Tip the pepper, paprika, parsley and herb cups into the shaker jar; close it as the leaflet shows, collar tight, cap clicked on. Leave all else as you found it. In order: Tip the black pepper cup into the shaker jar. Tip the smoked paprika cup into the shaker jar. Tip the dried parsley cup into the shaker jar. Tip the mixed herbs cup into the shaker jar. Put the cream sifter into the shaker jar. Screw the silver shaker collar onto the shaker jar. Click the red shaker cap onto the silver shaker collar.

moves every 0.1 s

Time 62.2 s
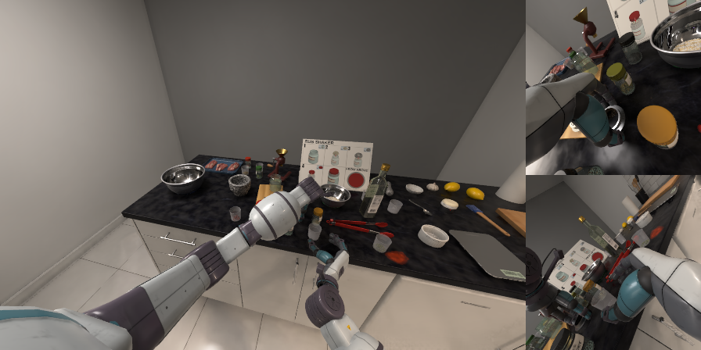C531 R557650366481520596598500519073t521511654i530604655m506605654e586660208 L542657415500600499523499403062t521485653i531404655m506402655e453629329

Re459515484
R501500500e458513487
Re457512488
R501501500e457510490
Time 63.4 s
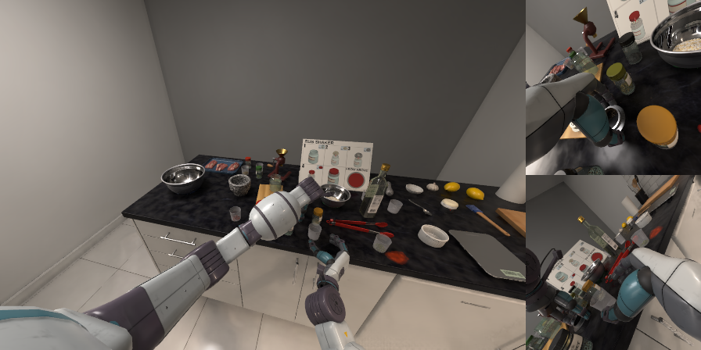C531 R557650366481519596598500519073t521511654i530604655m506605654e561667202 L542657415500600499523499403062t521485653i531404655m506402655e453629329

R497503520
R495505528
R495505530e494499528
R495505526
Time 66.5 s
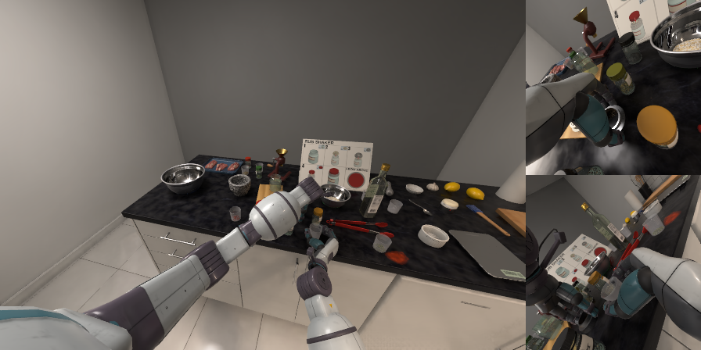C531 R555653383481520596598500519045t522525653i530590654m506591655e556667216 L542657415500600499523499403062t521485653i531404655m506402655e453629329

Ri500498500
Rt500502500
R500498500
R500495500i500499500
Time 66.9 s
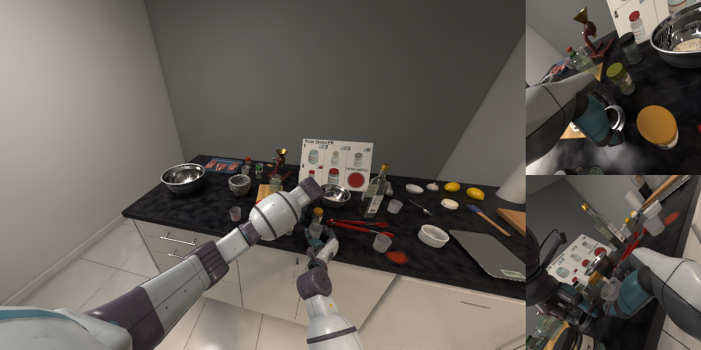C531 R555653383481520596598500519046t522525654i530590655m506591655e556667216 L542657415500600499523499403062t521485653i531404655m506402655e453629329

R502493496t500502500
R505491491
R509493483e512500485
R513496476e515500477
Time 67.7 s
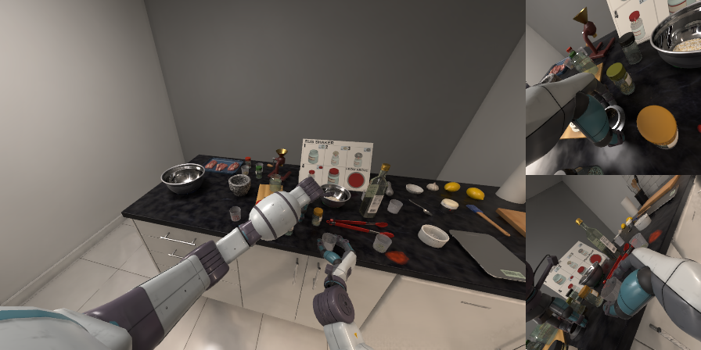C531 R564649364481520596598500519046t521524653i530591655m506591655e565667200 L542657415500600499523499403062t521485653i531404655m506402655e453629329

R516500470e513496468
R515501470e513495468
R515503471e512495469
R515503473e510494470
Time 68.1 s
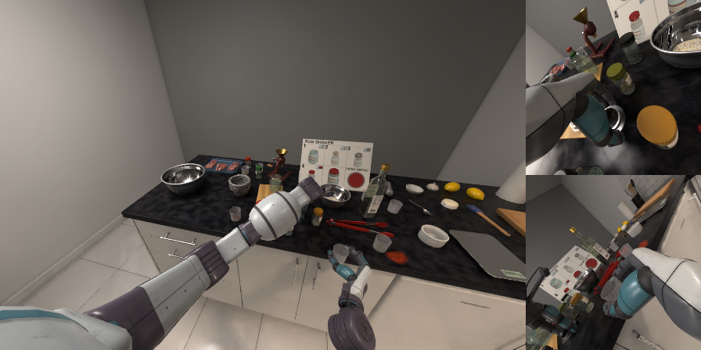C531 R570650351481520596598500519046t522524653i530591655m506591655e570665186 L542657415500600499523499403062t521485653i531404655m506402655e453629329

R511510479e505495475
R507517487e498497482
R503525494e492500488
R501528498e488502493
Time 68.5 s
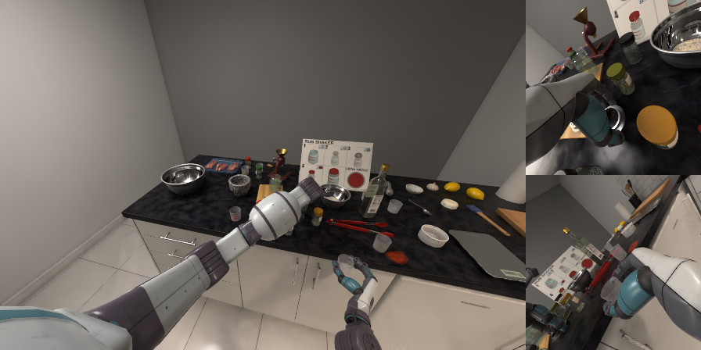C531 R572657346481520596598500520046t522524653i530591655m506591655e570663178 L542657415500600499523499403062t521485653i531404655m506402655e453629329

R500530500e487502495
R500529500e487502497
R500527501e487502498
R500527500e488503498
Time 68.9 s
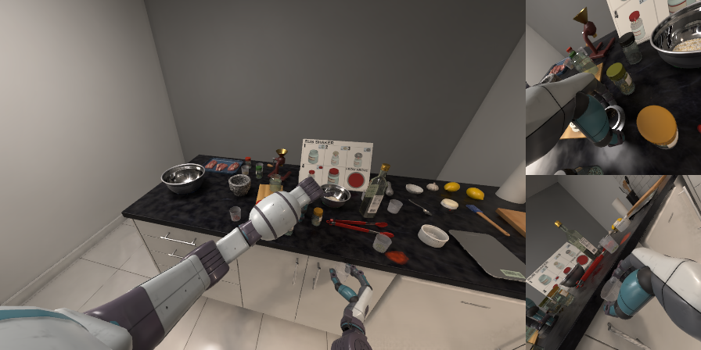C531 R572669346481520596598500520046t521524653i530591655m506591655e565664177 L542657415500600499523499403062t521485653i531404655m506402655e453629329

R500523500e489502499
R499521500e482503499
R500515500e481503500
R500513500
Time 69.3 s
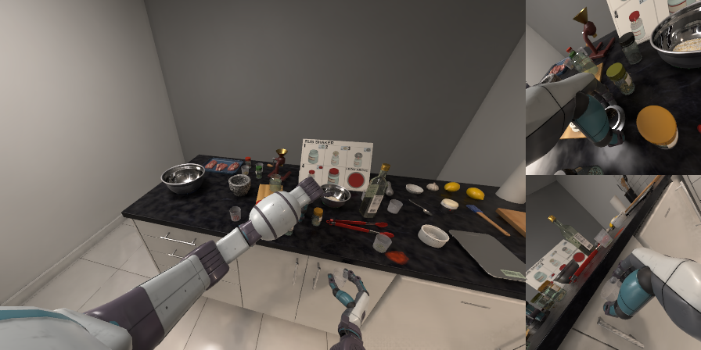C531 R572677346481520596598500519046t521524653i530591655m506591655e558665176 L542657415500600499523499403062t521485653i531404655m506402655e453629329

R500506500
hold
hold
hold
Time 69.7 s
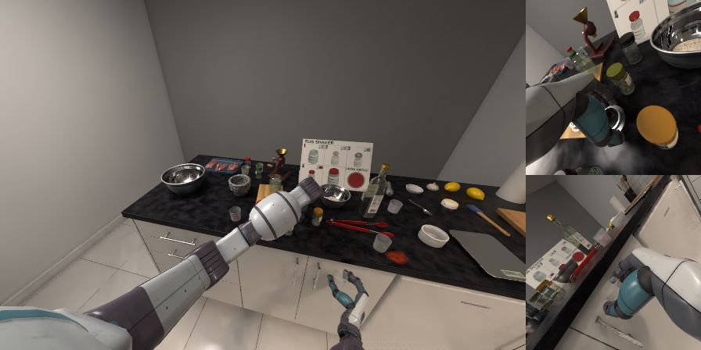C531 R572678346481520596598500519046t521524653i530591655m506591655e557666176 L542657415500600499523499403062t521485653i531404655m506402655e453629329

hold
hold
Le494493506
Le486483515
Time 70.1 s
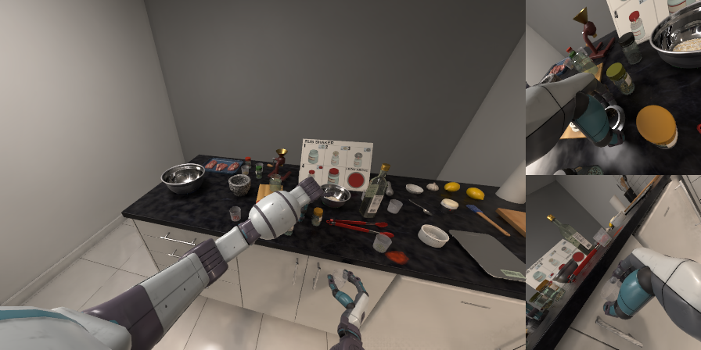C531 R572678346481520596598500519046t521524653i530591655m506591655e557666176 L542657415500600499523499403062t521485653i531404655m506402655e452628330

Le482476520
L500501501e482474521
Le483473521
Le485471520
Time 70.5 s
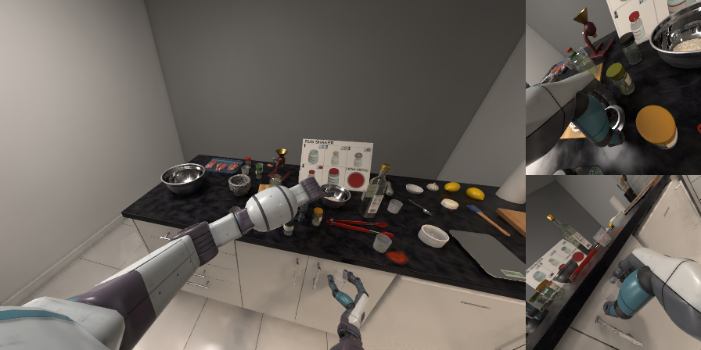C531 R572678345481520596598500519046t521524653i530591655m506591655e557666176 L542657415500600499523499403062t521485653i531404655m506402655e445617339

Le487470518
Le489469517
Le490468517
Le492468516
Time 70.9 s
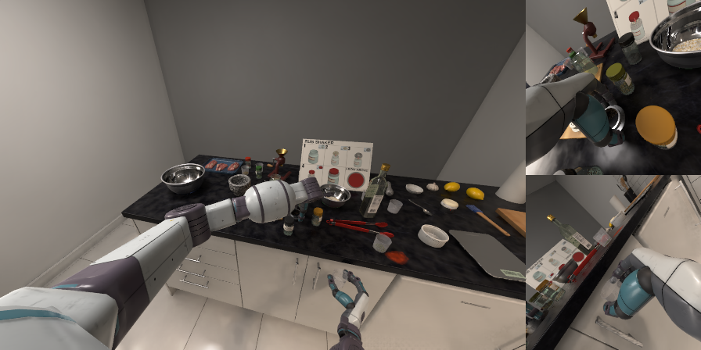C531 R572678346481520596598500519046t521524653i530591655m506591655e557666176 L542657415500600499523499403062t521485653i531404655m506402655e440604346

Le494468515
Le496467514
Le498466513
L501500500e500466512
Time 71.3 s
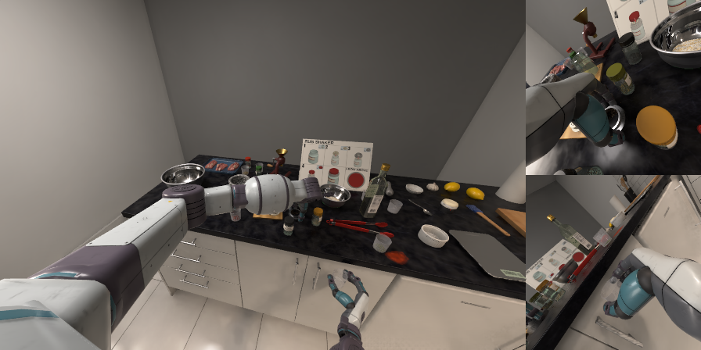C531 R572678346481520596598500519046t521524653i530591655m506591655e557666176 L542657415500600499523499403062t521485653i531404655m506402655e438589353

Le501467511
L500500501e501478507
L500500501e501491502
hold
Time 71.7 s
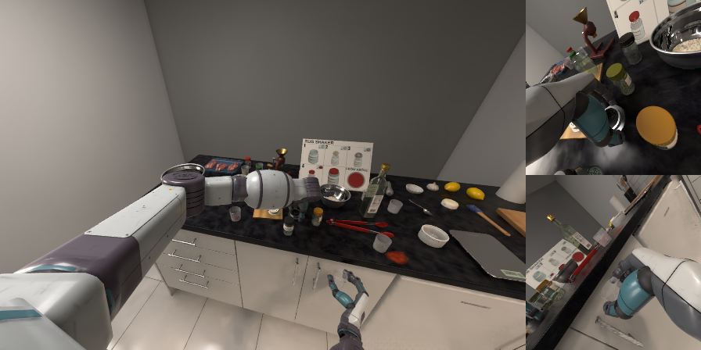C531 R572678346481520596598500519046t521524653i530591655m506591655e557666176 L542657415500600498523498403062t521485653i531404655m506402655e439580355

hold
hold
R500501500
Lt502465494i499521496m500514497
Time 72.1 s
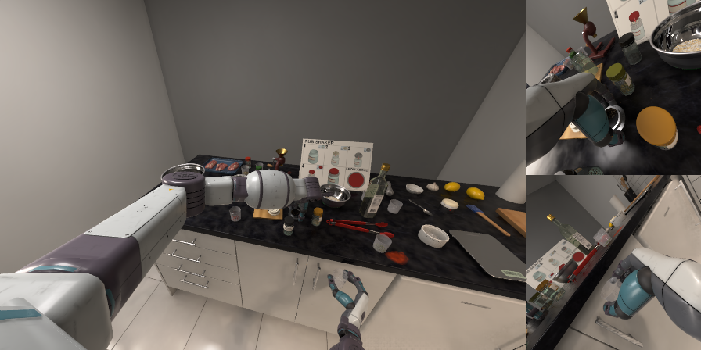C531 R572678346481520596598500519046t521524653i530591655m506591655e557666176 L542657415500600498523498403062t521485653i531404655m506402655e439580355

L500501499
L501502498500499500500
L502503495500498500500
L504503491500497500500
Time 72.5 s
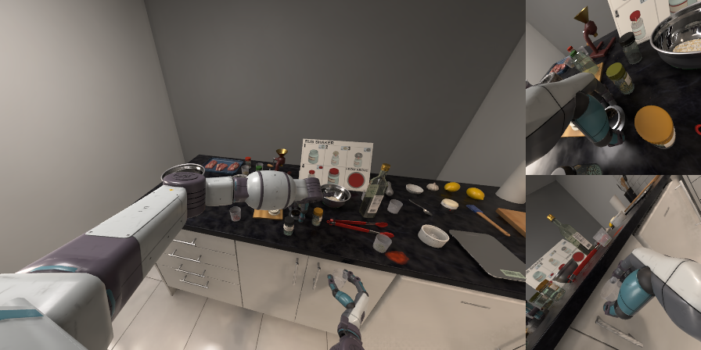C531 R572678346481520596598500519046t521524653i530591655m506591655e557666176 L543657414500600499525498403062t521485653i530404655m505402655e439580355

L505503488500496500500
L505503487500496500500
L505503487500496501500
L505503486500497501500t502464493
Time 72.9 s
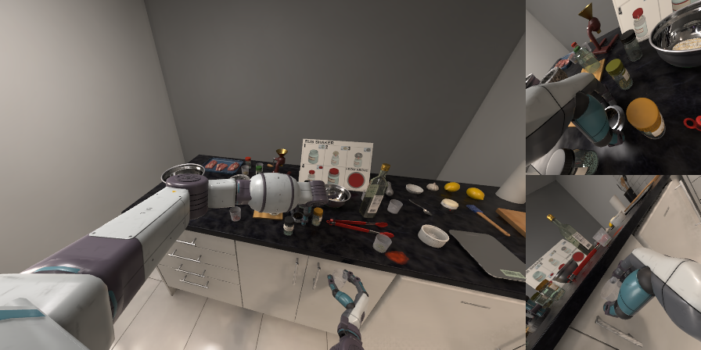C531 R572678346481520596598500519046t521524653i530591655m506591655e557666176 L544657409500600499530499405062t521485653i530404655m505402655e441582355

L505503486500497500500
L504503486500497500500
L503503486t503463493i500522496
L504503486499498501500
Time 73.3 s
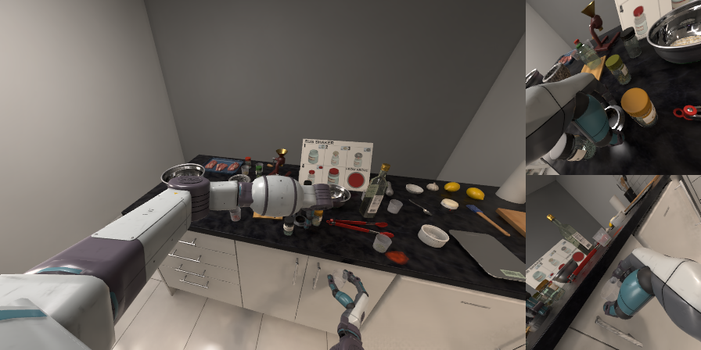C531 R572678346481520596598500519046t521524653i530591655m506591655e557666176 L546657403501600499533499406062t520485653i531404655m505402655e442583355

L504503486
L504502486500498500500
L504502486500498500500
L504502486500498500500
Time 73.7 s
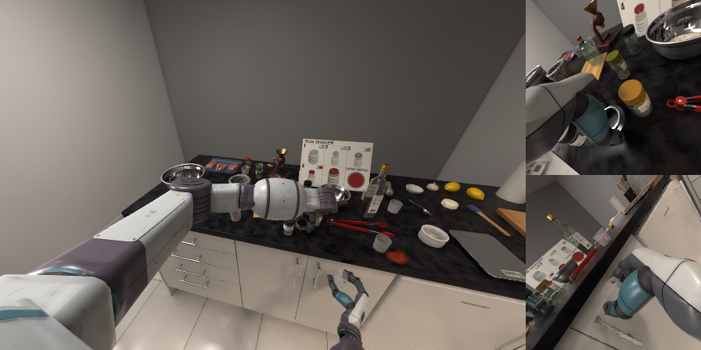C531 R572678346481520596598500519046t521524653i530591655m506591655e557666176 L547657398501600499536499407062t520485653i531404655m505402655e443584354

L504502486500498500500
L504502486500498501500
L505502486500498501500
L505502486499497500500
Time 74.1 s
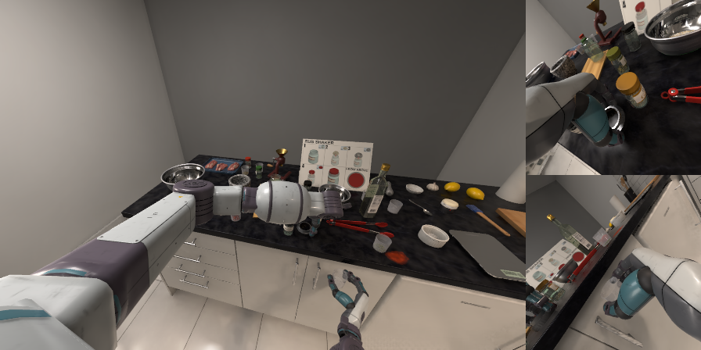C531 R572678346481520596598500519046t521524653i530591655m506591655e557666176 L549657392500600499539499408062t520485653i531404655m505402655e445586354

L505503486499497500500
L504503486500497501500
L505503486500496500500
L506502487500496500500
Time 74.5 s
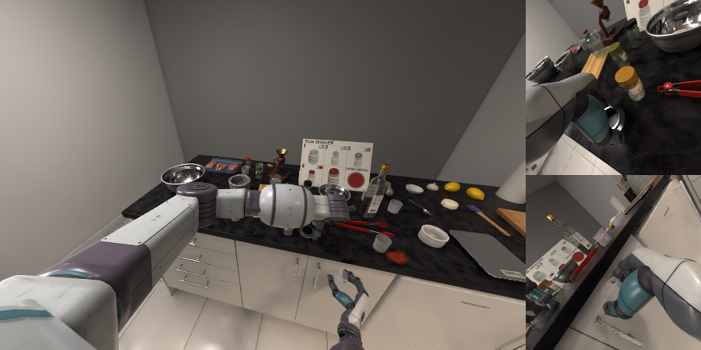C531 R572678346481520596598500519046t521524653i530591655m506591655e557666176 L550657387501600499544499410062t520485653i531404655m505402655e448588353

L507502487500496500500
L508503487500497500500
L508502488500497500500
L508502488
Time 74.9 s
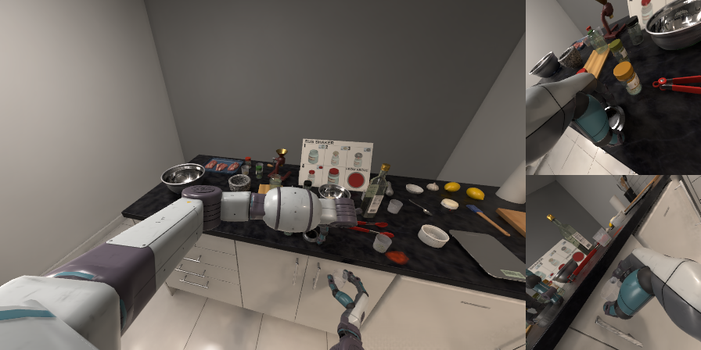C531 R572678346481520596598500519046t521524653i530591655m506591655e557666176 L554657381501600499549499413062t520485653i531404655m505402655e451590352

L509502489
L510502490
L511503491
L513503492500502500500
